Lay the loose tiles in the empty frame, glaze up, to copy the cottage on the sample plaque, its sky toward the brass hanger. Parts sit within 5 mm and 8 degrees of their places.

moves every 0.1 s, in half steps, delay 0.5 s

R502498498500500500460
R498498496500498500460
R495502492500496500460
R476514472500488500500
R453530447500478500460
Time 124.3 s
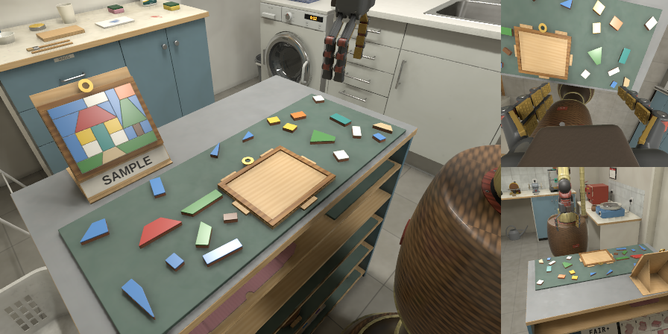C539 R551573423501600499558500582132e599440356

R433544424500468500460
R423552411500464502460
R422554407500462502460
R422554409500462502460
R422554409498462502460
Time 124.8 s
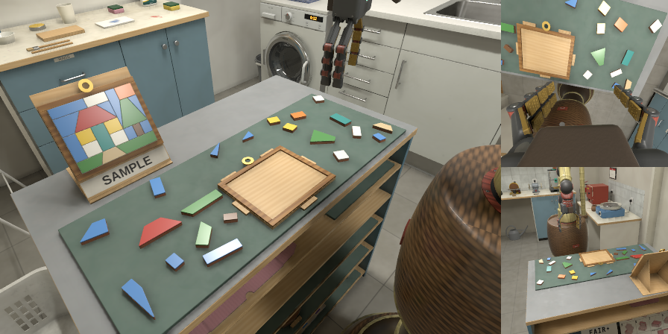C539 R549575422501600499555500584120e598441356

R420554409498462504460
R420554409498462504460
R422552409498460504464
R421552411498460504500
R421554411498460502500
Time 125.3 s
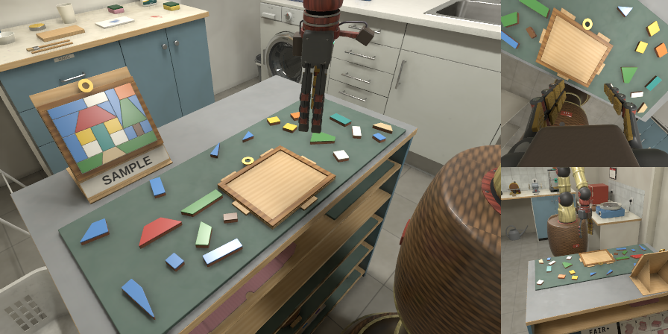C539 R528589399502600501524499597081e588444355

R421554411498462502500
R422554409498462502500
R421552411498462504500
R421552411498462504500
R429546419498466504500
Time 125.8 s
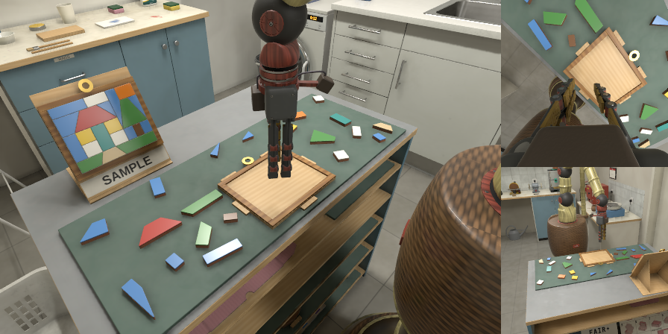C539 R510602378502600501494499600041e570451353

R442538434498472502500
R463524456498480502500
R481512477498488502500
R495502492
hold
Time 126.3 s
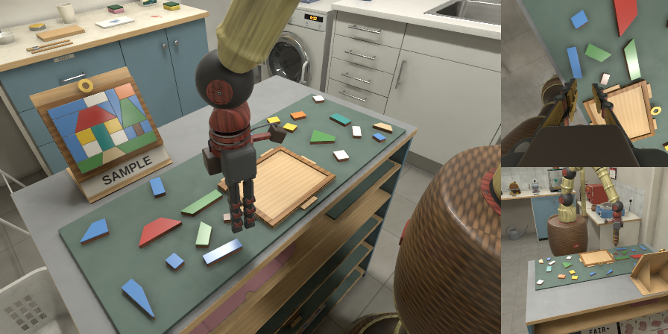C539 R488617354501600501459500591032e550462346

hold
hold
hold
R504494500
hold
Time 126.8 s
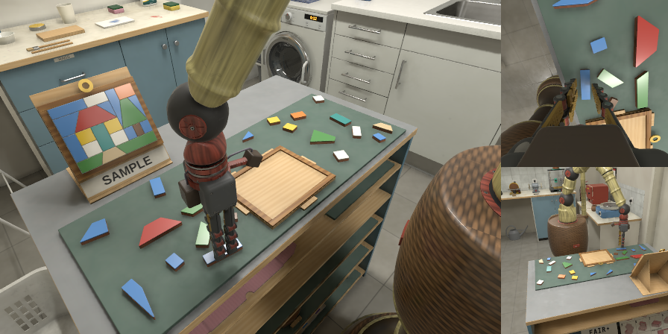C539 R480623346501600501448500585032e542468341

hold
hold
R502496502
R504498502
R504500504
R506508504
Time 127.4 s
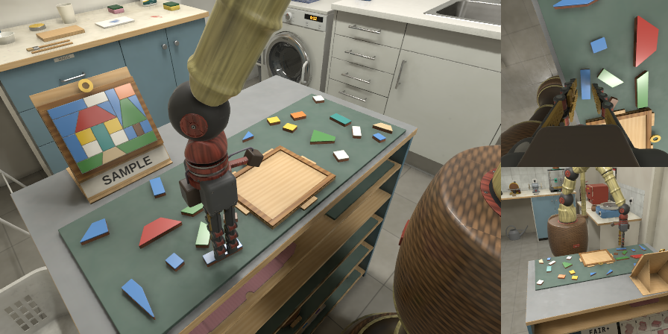C539 R481622346501600500448500586032e542468341

R504514506
R504522504
R502524502500500502486
R504518500
R502508500
hold
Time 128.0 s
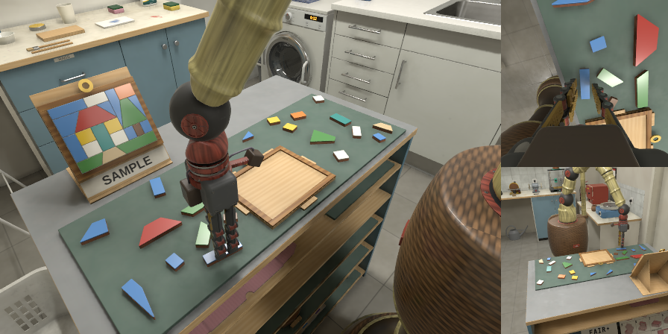C539 R481623346501600500448500586032e542468342

hold
hold
hold
hold
R504488500
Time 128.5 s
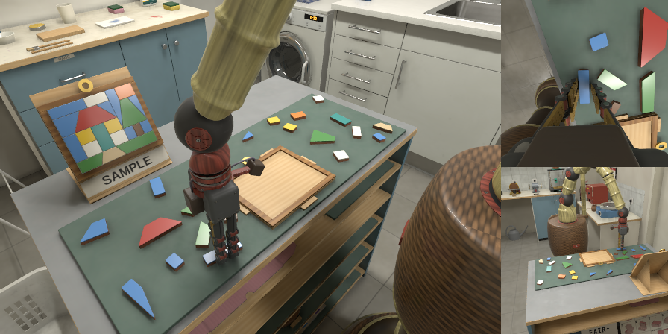C539 R481628347500600500448500586026e539471342

R504478500
R504466506
R505462518500498500500
R511462549500494500500
R515464579500490500500
R518472603500490500500
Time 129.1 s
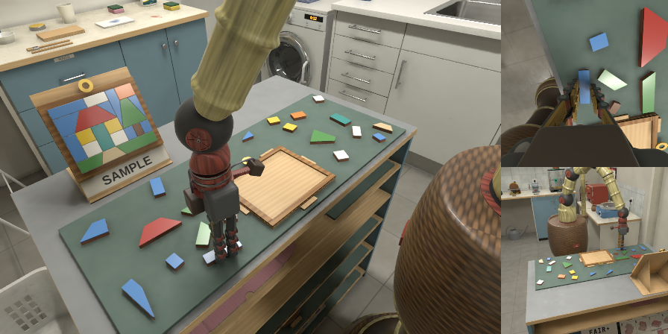C539 R481628347500600500448500586022e540471342

R519484611500488498500
R521494614502488498500
R521500614502488500500
R521508612502488500500
R521512608502488500500
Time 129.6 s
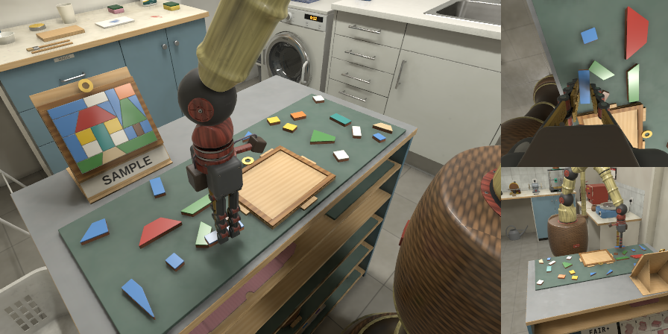C539 R482620355500600500445500584022e545466346

R518512593502488500500
R513510575502490500500
R511506545
R507502520
R504498506
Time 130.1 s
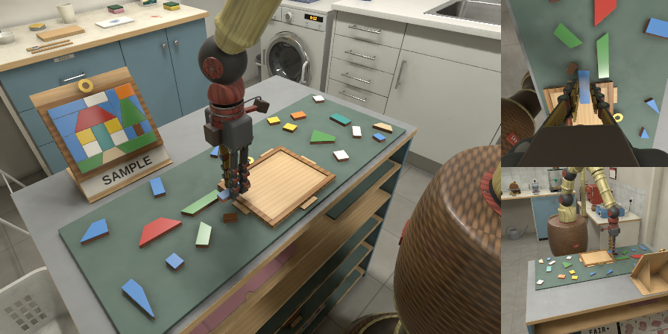C539 R487619383500600499437501577022e547467361

hold
hold
R502500500
R502504498
R504506498
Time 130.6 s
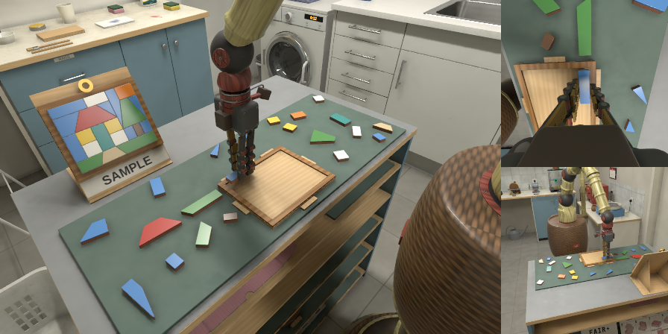C539 R489622399500600499432501573022e548470370

R504508500
R504508500
R502508500
R502508500
R502506500
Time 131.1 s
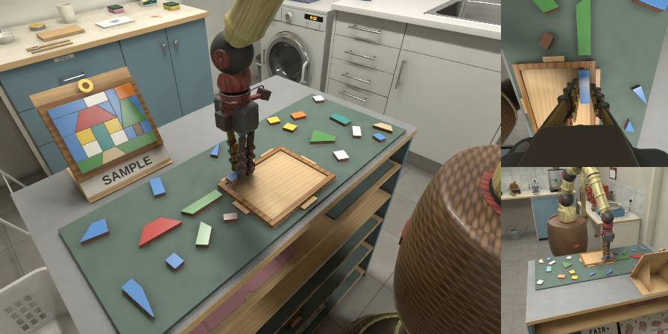C539 R489623400500600499432501573022e547470370

hold
R500498500
R500498500502500500510
R498498500500500500505
hold
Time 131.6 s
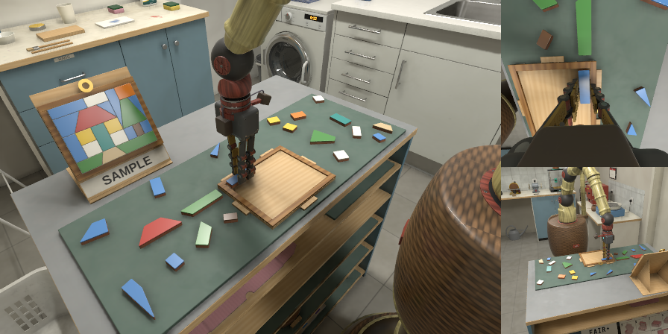C539 R489625399501600499432501573022e546472371

R504496500500500500500
hold
hold
hold
hold
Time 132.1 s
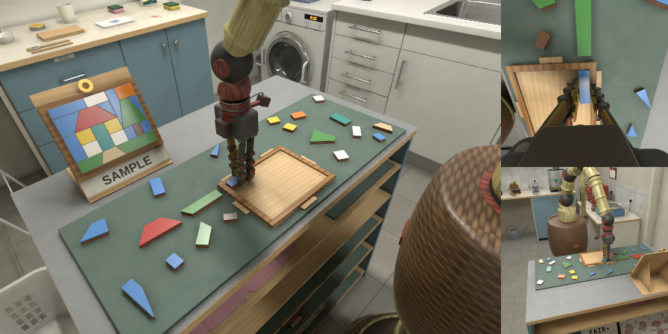C539 R489626399501600500432501573022e545473371

hold
hold
hold
hold
R502488500
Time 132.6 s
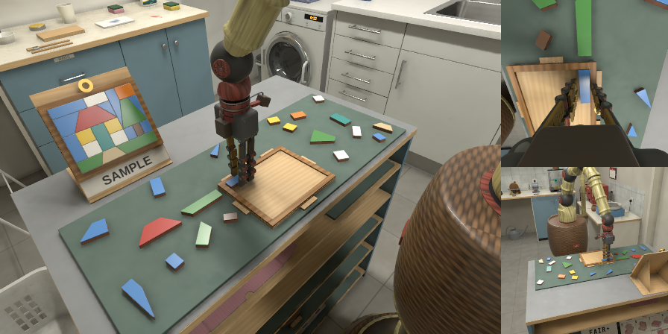C539 R489626399501600500432501573029e545473371

R504478502500500500532
R510468505500502500500
R521464511500506500500
R548466527500514500500
R579474545500524500500
R603484559500530500500
R610492563500534500500
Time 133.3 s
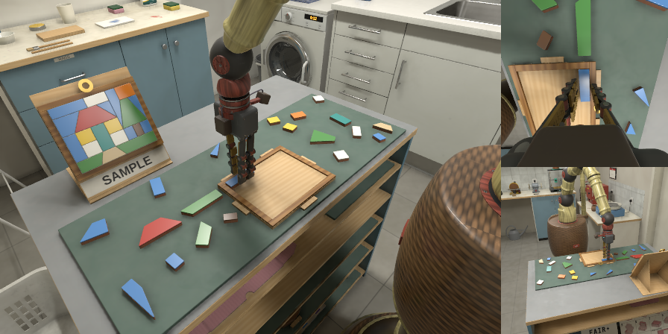C539 R489624399501600500432501573028e546472370

R612498565500536500500
R612498565500536500500
R612498565500534498500
R614498565500534498500
R614498565502534498500
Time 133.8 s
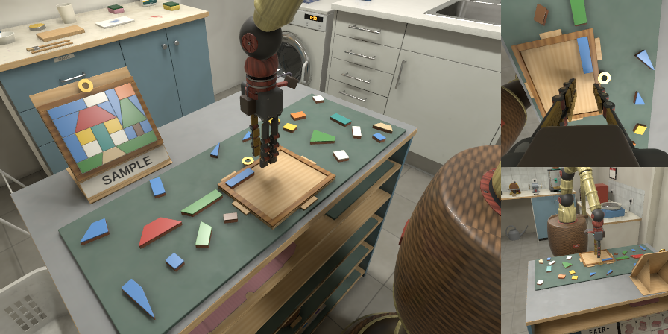C539 R506618409500600500446500584040e556465373

R614498565502536498500
R612500565502536498500
R612504563500536498500
R612510563500534498500
R608512561500532496500
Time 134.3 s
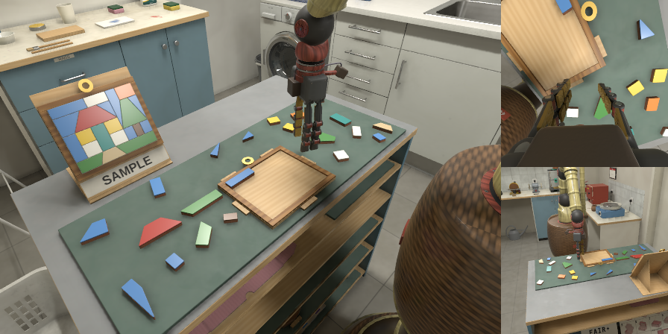C539 R530618424499600499471501596060e571462381

R595514552502528496500
R573510543502524498500
R545506525502514498500
R521502511502506498500
hold
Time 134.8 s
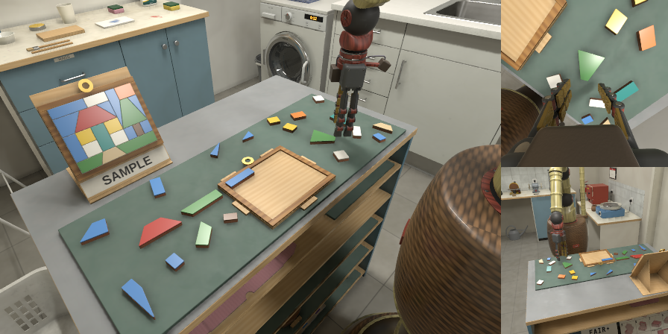C539 R558619440499600499501501600060e585461390

hold
R500496498500500498500
hold
hold
hold
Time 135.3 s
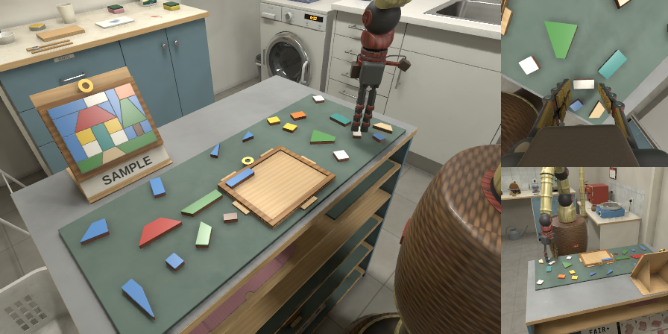C539 R574622449499600499518501598060e592464397

hold
hold
R498496494
hold
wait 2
R502506496
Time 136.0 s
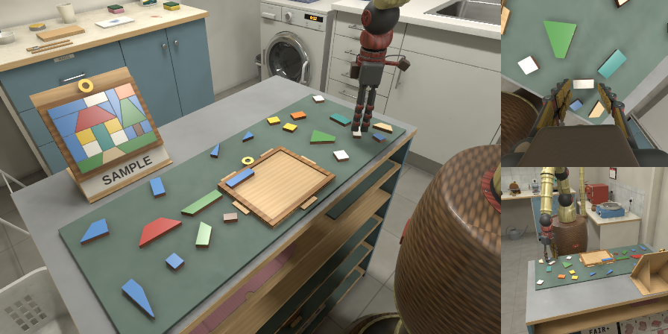C539 R574622449500600499518501598060e592464397

R502514496
R500524496
R500524498502502502487
R500520496
R502508498500500500500
hold
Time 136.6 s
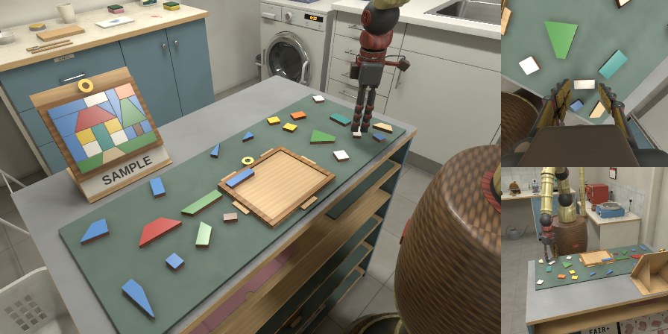C539 R574623449500600499518501598060e592464397

R500496498
hold
hold
hold
hold
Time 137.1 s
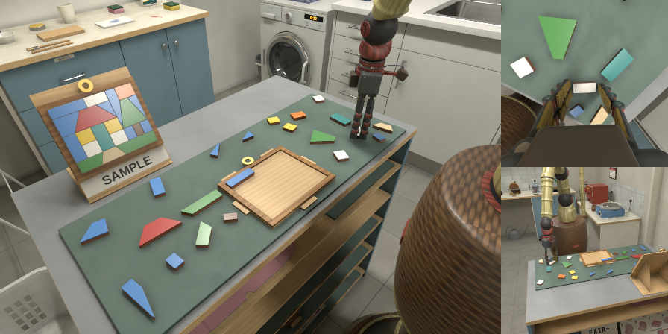C539 R574628449500600499519501598060e591468400

hold
R500488498
R500478496
R494468494502502500500
R483462487500504500500
R454462473500512500500
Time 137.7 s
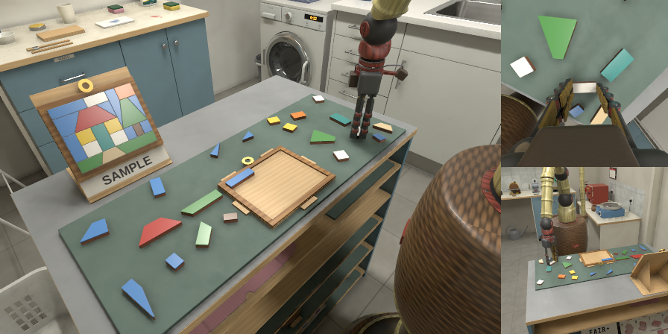C539 R574628449500600499518501598050e591468400

R424464459500518500500
R401476446500524500500
R394484441498526502500
R392494439498526502500
R394496441498526502500
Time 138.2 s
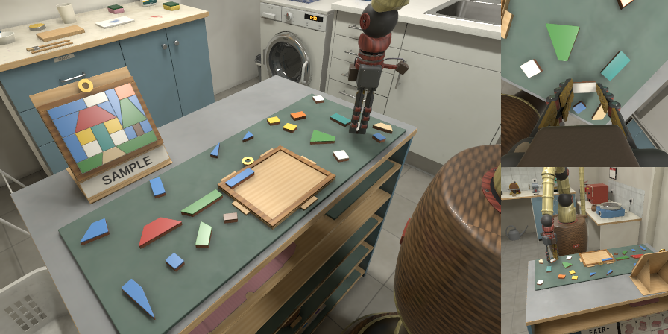C539 R573623448500600500520500598050e591464396

R392498439498528502500
R392498439500528504500
R392500439500528504500
R392502441498526504500
R392506441498526502500
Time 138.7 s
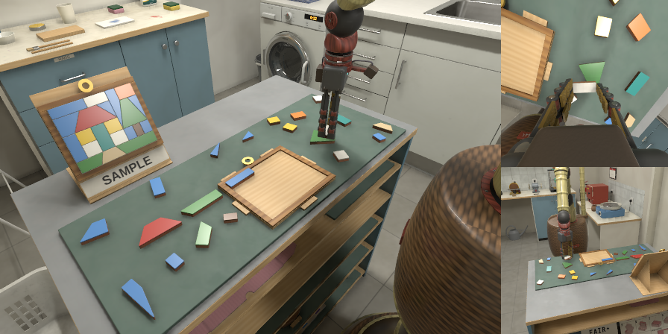C539 R547618434501600500541499591050e580461387

R395510443498526502500
R411512450500524502500
R430510462498518504500
R459506477498510504500
R483502491498506502500
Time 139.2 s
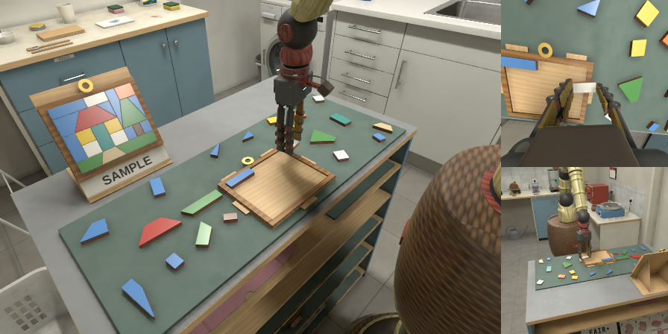C539 R522619421501600500559499580050e566463380

hold
hold
hold
hold
hold
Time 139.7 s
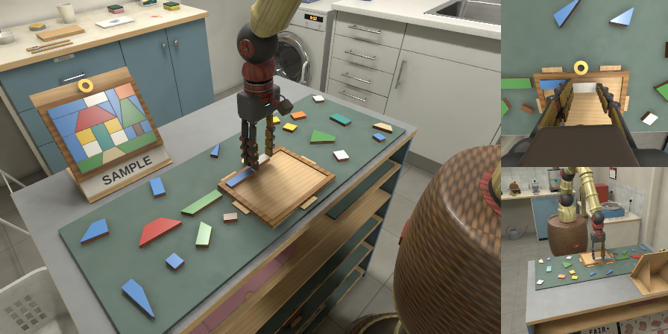C539 R502622410501600500572499569050e554468375

R504498502
R504498504
hold
hold
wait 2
R504500500
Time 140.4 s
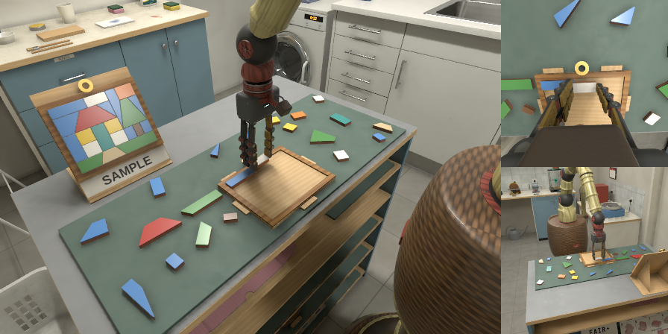C539 R501622410501600499573500568050e554468375

R504504500
R504508500
R502508500
R502506500
R502504500
R500500500
R500498500502500500510
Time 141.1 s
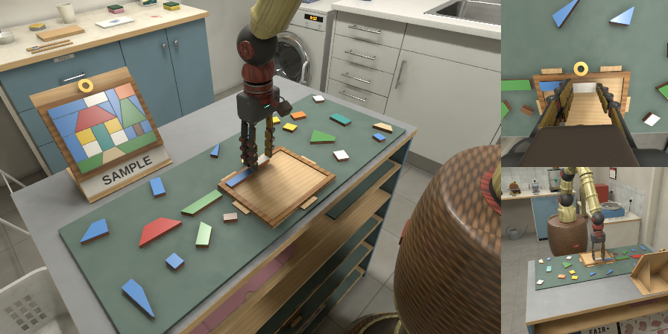C539 R501623410501600499573500568050e553469376

R500496500502500500505
hold
hold
hold
hold
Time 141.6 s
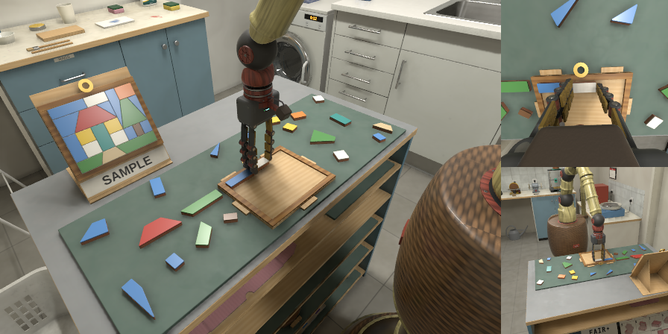C539 R501625410501600499573500568050e552470376

hold
hold
R504488500
R502478498500500500481
R498468494500502500500
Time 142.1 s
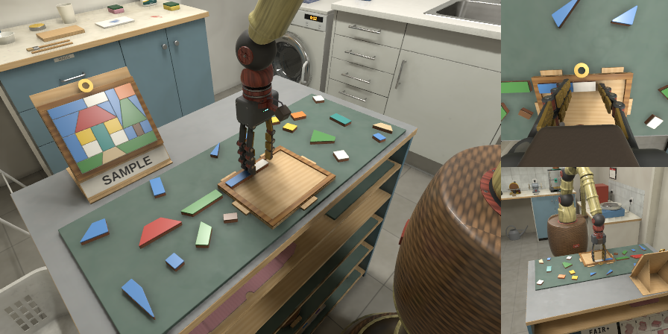C539 R501625410501600500573499568059e552470376

R493466482500508500500
R475472454500520500500
R457484423498534500500
R442494398498544500500
R437496390500548502500
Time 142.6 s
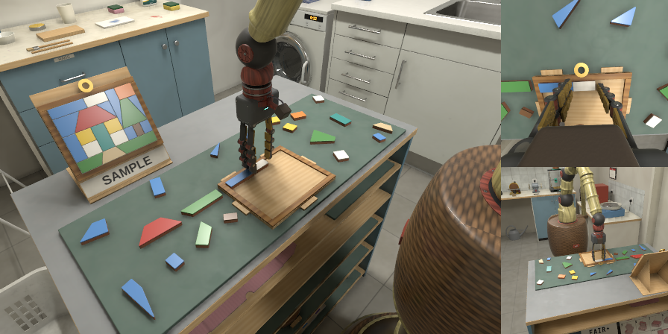C539 R501623410501600500573499568052e553469375

R437500386500548502500
R439502386498548502500
R439508388498550502500
R439510392498548502500
R448512407498542502500
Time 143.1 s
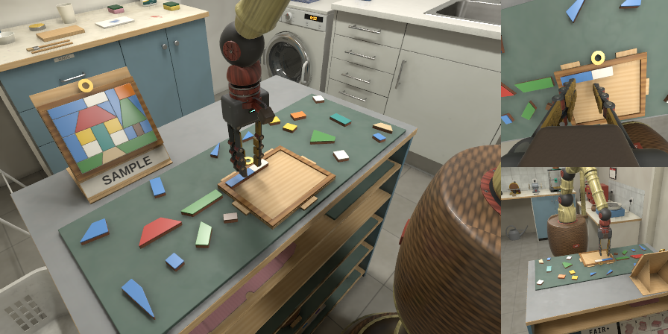C539 R495619399501600500584499555036e551467367

R461510425498532502500
R479506457498520502500
R489500479498510502500
R498498496
hold
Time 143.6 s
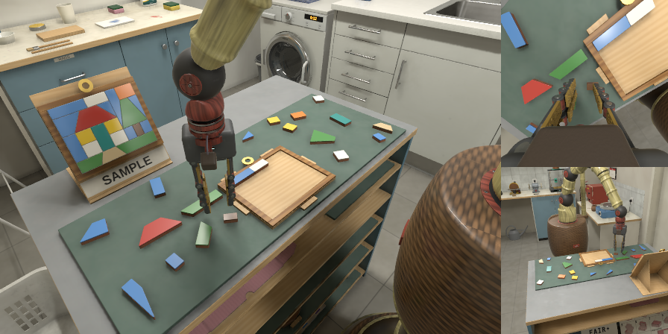C539 R477620368501600501599499511036e542470352

hold
R504506500
R504514498
R504524500
R502526500500500500486
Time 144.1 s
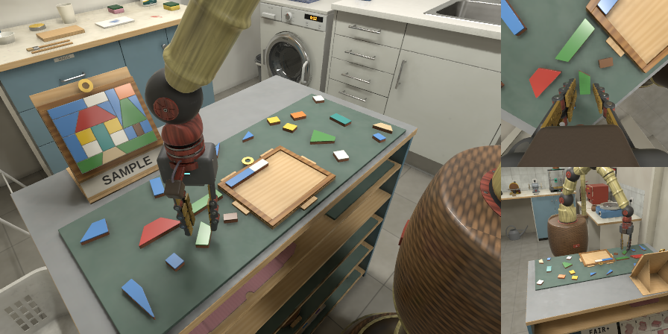C539 R470622357501600501600499494036e538472347

R502520500
R502508500
hold
hold
hold
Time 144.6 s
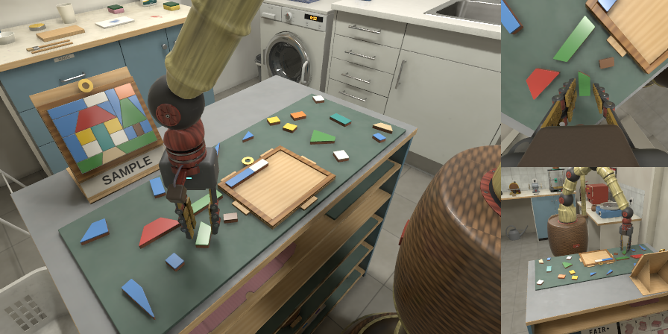C539 R470625357501600500600499494036e536474347

R502498500
hold
hold
hold
R502488500
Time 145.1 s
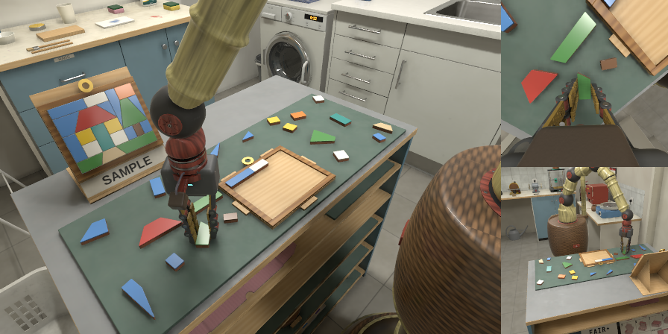C539 R471629357501600500600499494027e535476348

R504478500
R510468503500504502500
R522462507500510500500
R547460519498526500500
R574464533498542500500
R598478540500554500500
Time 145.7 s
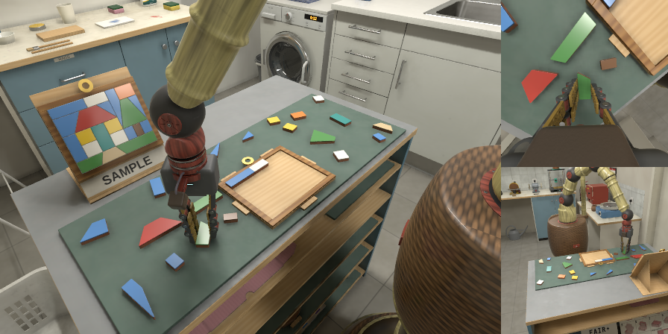C539 R470628357501600501600499494026e535476348

R606488543500558498500
R608502543500558498500
R603510545500556498500
R590514538500550498500
R570510528500540498500
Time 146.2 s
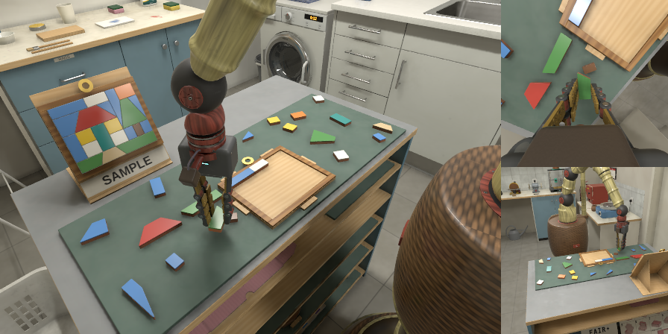C539 R479620361500600500598500478026e543468349

R545506517502524498500
R523502509502512498500
hold
hold
hold
